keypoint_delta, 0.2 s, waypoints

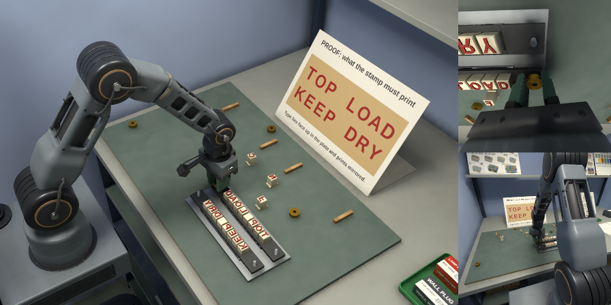R -32 1015 965, 0 100 1, -67 0 75, 25. Base. Camera 1070, 0 69 73, 100 0 0

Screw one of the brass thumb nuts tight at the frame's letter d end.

R501498500506500493493500506 B500500500
